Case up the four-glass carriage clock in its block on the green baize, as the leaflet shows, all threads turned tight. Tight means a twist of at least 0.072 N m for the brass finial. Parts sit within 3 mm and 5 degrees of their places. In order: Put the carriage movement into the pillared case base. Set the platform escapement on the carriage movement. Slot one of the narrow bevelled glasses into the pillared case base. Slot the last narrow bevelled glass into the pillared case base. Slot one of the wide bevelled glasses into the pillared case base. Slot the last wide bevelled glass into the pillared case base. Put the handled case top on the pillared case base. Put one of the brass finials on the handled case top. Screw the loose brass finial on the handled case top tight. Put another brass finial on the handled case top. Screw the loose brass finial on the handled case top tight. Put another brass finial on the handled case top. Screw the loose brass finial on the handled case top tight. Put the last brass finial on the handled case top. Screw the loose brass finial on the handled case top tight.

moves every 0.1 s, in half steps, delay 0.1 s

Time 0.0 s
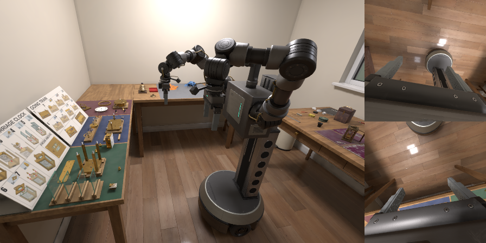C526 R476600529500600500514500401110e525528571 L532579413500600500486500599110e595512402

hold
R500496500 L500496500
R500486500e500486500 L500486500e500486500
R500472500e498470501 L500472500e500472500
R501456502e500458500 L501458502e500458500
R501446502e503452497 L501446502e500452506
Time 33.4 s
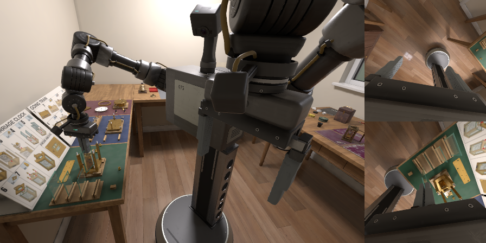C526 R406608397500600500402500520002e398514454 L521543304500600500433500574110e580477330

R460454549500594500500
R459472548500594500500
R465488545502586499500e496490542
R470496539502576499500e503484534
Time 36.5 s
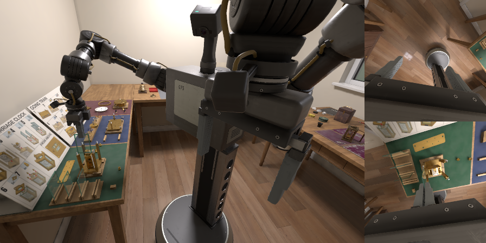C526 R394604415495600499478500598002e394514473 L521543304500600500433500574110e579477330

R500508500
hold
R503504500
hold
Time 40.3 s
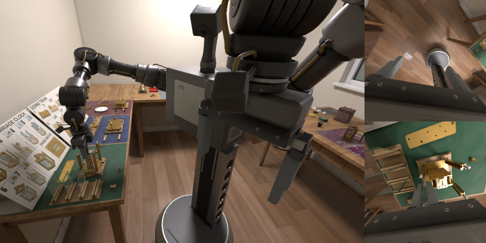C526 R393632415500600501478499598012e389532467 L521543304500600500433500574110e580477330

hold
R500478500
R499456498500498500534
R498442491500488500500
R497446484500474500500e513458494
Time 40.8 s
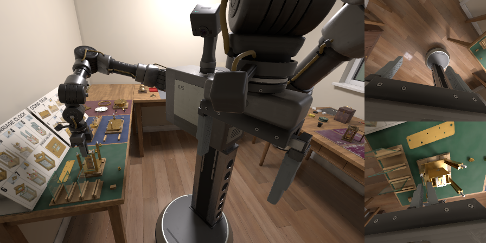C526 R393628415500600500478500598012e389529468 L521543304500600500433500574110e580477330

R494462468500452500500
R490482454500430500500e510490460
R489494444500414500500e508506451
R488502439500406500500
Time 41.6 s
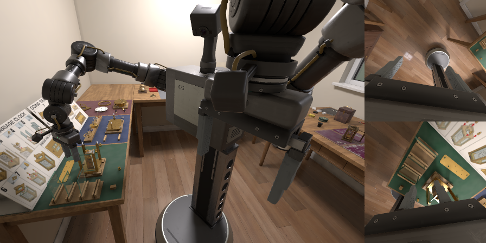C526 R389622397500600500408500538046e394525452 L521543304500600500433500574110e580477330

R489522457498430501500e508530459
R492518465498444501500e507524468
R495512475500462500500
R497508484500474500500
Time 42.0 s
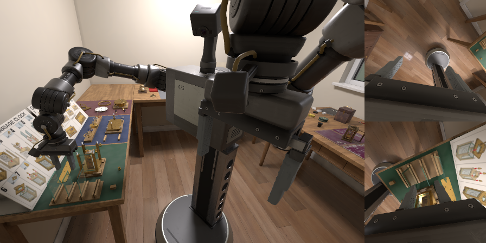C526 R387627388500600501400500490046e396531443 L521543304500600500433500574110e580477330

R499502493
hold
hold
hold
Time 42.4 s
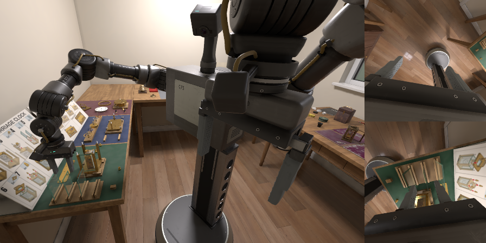C526 R387628386500600501402500479046e397531441 L521543304500600500433500574110e580477330

R500500500
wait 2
R500514500500498500494
R500528500
R500538500497498500494
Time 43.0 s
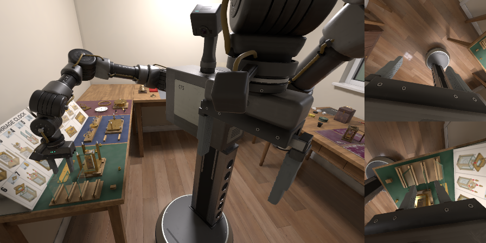C526 R387629386500600501402500478040e397533440 L522543304500600500433500574110e580477330

R500536500497500500494
R500528500
R501518502500500500496
R500508500
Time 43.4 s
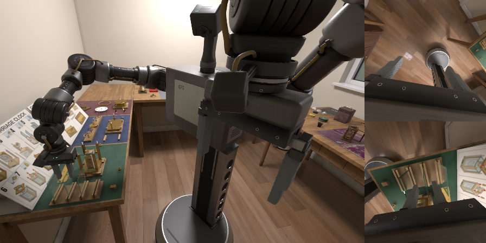C526 R387635386500600499402500478034e396537440 L521543304500600500433500574110e580477330

hold
hold
hold
R498500501500500500494
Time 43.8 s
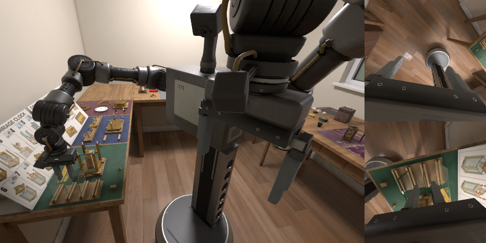C526 R387636385500600499403500478030e396537440 L521543304500600500433500574110e580477330

hold
R500500500500500500494
hold
R501500502500500500494
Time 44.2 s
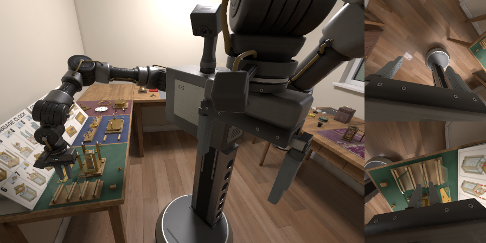C526 R387636386500600499403500478018e396537440 L521543304500600500433500574110e580477330

hold
R500498500500500500496
hold
R500500500500500500497
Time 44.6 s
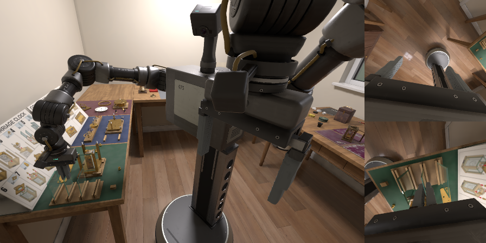C526 R387636386500600499403500478006e396537440 L521543304500600500433500574110e580477330

hold
hold
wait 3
R500478500
R500454500
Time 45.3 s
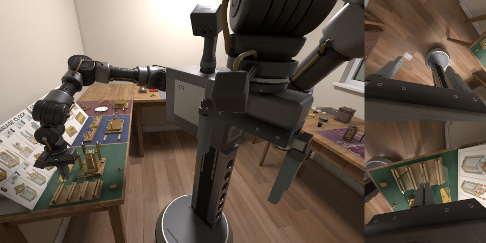C526 R387636386500600500403500478002e396537440 L521543304500600500433500574110e580477330

R500434503500504500500
R502430509500508500500
R501420520500518500500
R500412531500528500500
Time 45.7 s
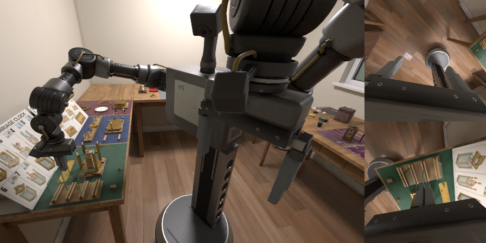C526 R387622387500600499401500484002e396528444 L522543304500600500433500574110e580477330

R500402540500536500500
R500398547502540499497
R502406558502552499500e503442563
R502420574502568499500e505438574
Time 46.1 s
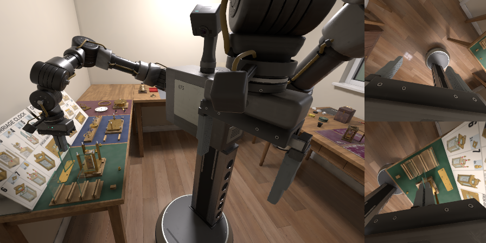C526 R387602396500600499401500512002e396517456 L521543304500600500433500574110e580477330

R502448590502582499504e498458588
R503476602502592499500e496472598
R502494608502596499500e493490600
R501498604502594499500e492502599
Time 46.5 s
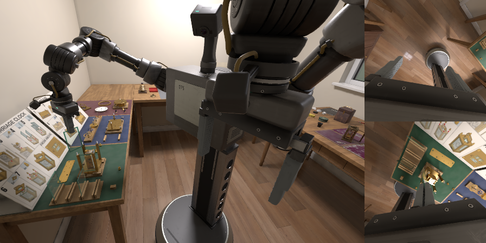C526 R388595415500600500425500566002e396510475 L521543304500600500433500574110e580477330

R502500592502586499500e493512590
R502502580502574499500e495514578
R503506563502556499500
R502512546500542500500
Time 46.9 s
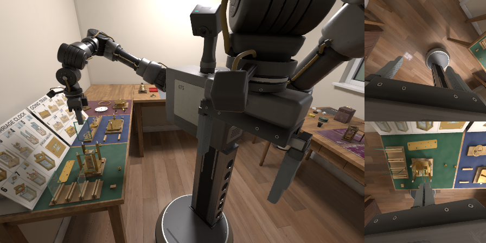C526 R388596430501600500464500593002e395512488 L521543304500600500433500574110e580477330

R501518526501524502500
R499518511
R500512503502502499500
hold
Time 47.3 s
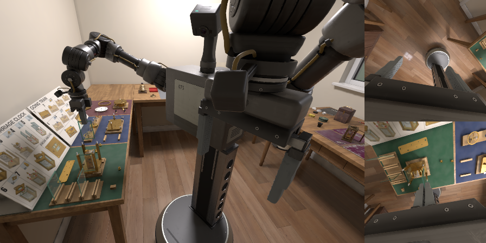C526 R388599435500600500478500598002e394515494 L521543304500600500433500574110e580477330

R502500499500500500500
hold
R500500500
hold
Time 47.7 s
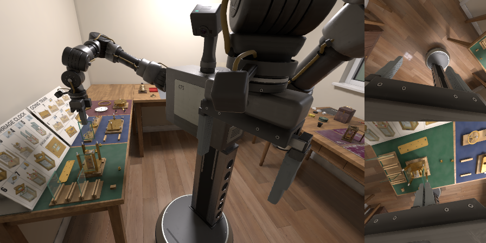C526 R388599435500600500478500598002e394516494 L521543304500600500433500574110e580477330

hold
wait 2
R503504500498502504500
R504510502498502507500
R506514500498500507500
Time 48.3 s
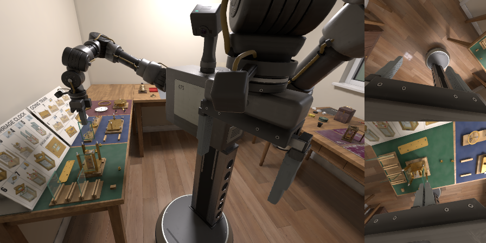C526 R388600435499600500479500598002e394516494 L521543304500600500433500574110e580477330

R506514500498500507500
R503512500
R503512500500500503500
R500510500
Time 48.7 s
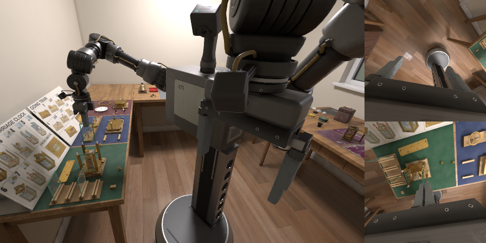C526 R389602435495600499479500598002e393517495 L521543304500600500433500574110e580477330

R500508500
hold
hold
hold
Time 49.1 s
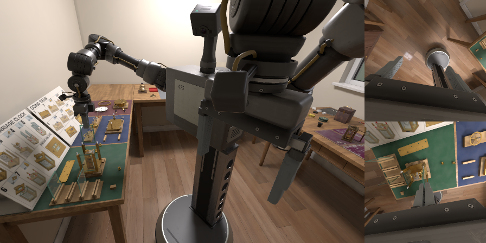C526 R389604435494600499479500598002e393518494 L521543304500600500433500574110e580477330

R501502502498500501500
R501506502
R501508502
R500508500
R500506500
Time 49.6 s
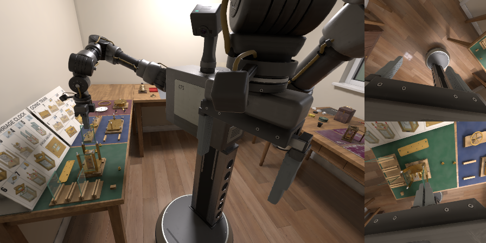C526 R389605435494600499479500598002e393519495 L521543304500600500433500574110e580477330

R503504500
hold
R503500500
R500500500500500497500
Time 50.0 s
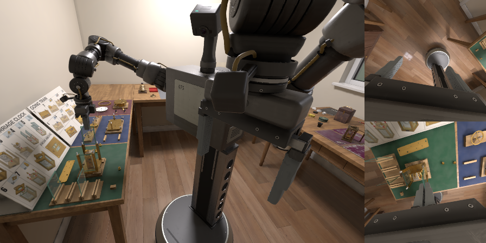C526 R390606435494600499479500598002e393519495 L521543304500600500433500574110e580477330

R497502500500500494500
R496504498502500493500
R494506500502500493500
R496506498
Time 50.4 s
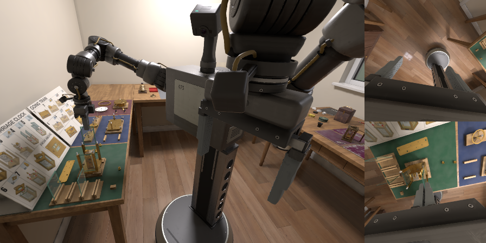C526 R389606435497600499479500598002e392520494 L521543304500600500433500574110e580477330

R497504500500500497500
hold
hold
R500500500
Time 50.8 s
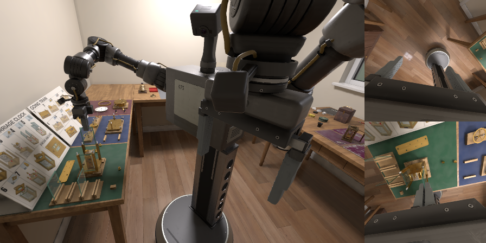C526 R388607435499600500479500598002e392520494 L521543304500600500433500574110e580477330

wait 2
R500518500
R500538500
R500554500e491524489
R500558500
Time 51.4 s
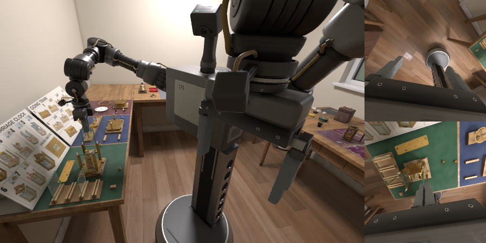C526 R388611435499600500479500598002e391522493 L522543304500600500433500574110e580477330

R500558500
R500556500
R500554500
R500548500
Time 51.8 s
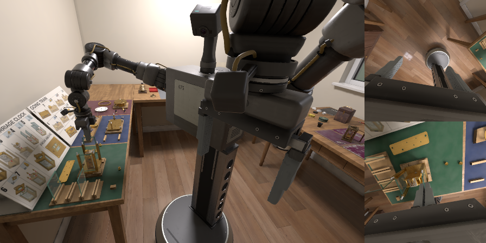C526 R388622435499600500479500598002e389528491 L521543304500600500433500574110e580477330

R500536500
R500524500
R500516500e496522498
R500514500e496524498
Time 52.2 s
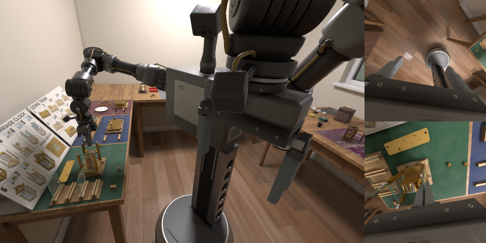C526 R388630435499600500479500598002e388533490 L521543304500600500433500574110e580477330

hold
hold
hold
R501504502502498499510
hold
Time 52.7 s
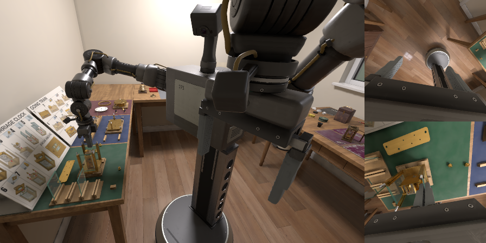C526 R388632435499600500479500598002e387536490 L522543304500600500433500574110e580476330

R501504502500500500500
hold
hold
hold
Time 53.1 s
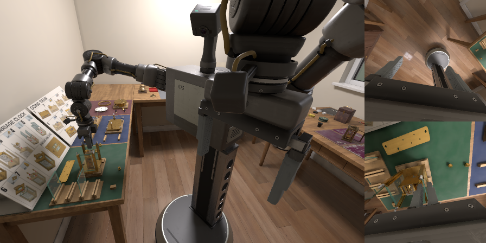C526 R388632435499600500478500598012e387536490 L521543304500600500433500574110e580477330

R500498500
hold
hold
R500498500
hold
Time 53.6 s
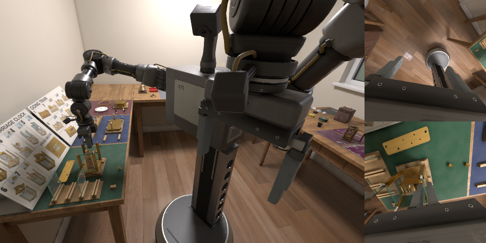C526 R388632435499600500478500598012e387536490 L521543304500600500433500574110e580476330

hold
R500500500
hold
R500488500
R500466500
R502448496500496500534
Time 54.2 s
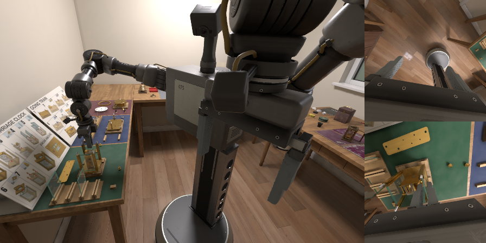C526 R388630435499600500478500598012e388534490 L521543304500600500433500574110e580476330

R504446489500490500500
R508458469502470499500
R514478439502442499500
R518496416503420500500e503482411
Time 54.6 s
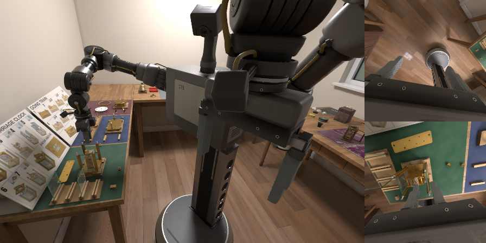C526 R389622433499600500470500595037e388530489 L522543304500600500433500574110e580476330

R522502403500408500500e508482399
R524500398500402500500
R525500400500402500500
R525508403500404500500
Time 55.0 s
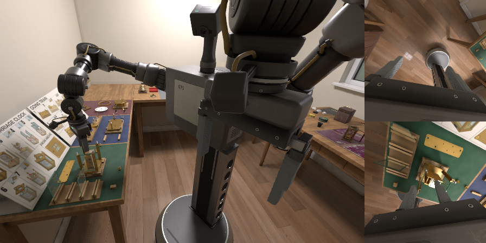C526 R393621414500600501421499562046e390527470 L521543303500600500433500574110e580476330

R522520408499410498500
R518528419499422498500
R514526433500436500500e524506430
R513518450498452501500e521500448
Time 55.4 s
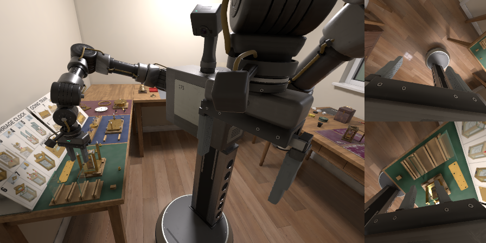C526 R397625394500600501400500499046e395528447 L521543304500600500433500574110e580477330

R508510467498468501500
R504506483497482500500
R502502493499492498500
R499500498500498500500
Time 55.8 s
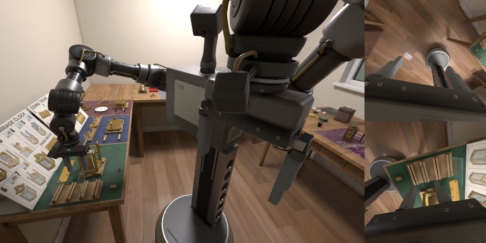C526 R399627388500600500402500479046e397528443 L522543304500600500433500574110e580477330

hold
hold
hold
R501514502500500500494
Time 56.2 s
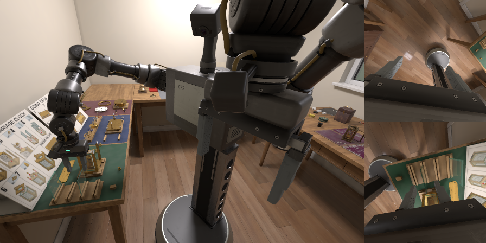C526 R399627388500600500402500478046e397528442 L521543304500600500433500574110e580477330

R501530502
R501538502
R500536500498500501494
R500526500
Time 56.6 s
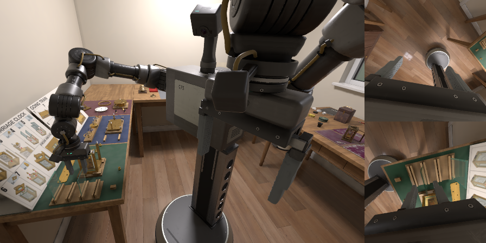C526 R399632388500600501402500478040e397531441 L521543304500600500433500574110e580477330

R500520500499500498496
hold
R498504501500500500500
hold
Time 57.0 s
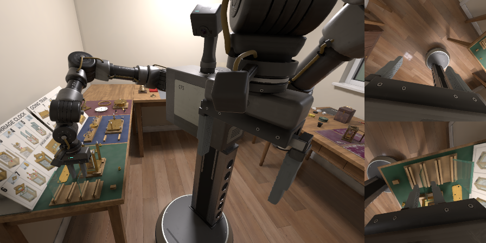C526 R399636388500600500402500478030e396534441 L521543304500600500433500574110e580477330

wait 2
R501498502500500500494
hold
R500500500
R500500500500500500494
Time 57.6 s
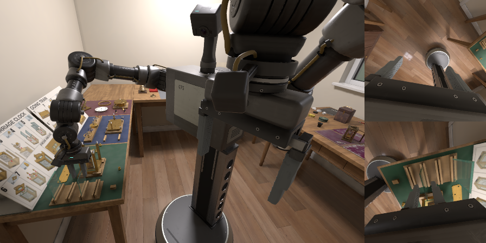C526 R399636388500600500402500478024e396534441 L521543304500600500433500574110e580477330

R500500500500500500494
R500500500500500500494
R500500500500500500494
R500500500500500500495
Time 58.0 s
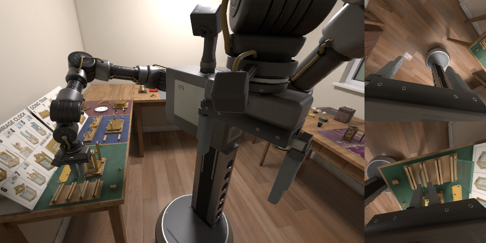C526 R399636388500600500402500478014e396534441 L521543304500600500433500574110e580477330

R500500500500500500496
R500500500500500500497
hold
R500500500500500500497
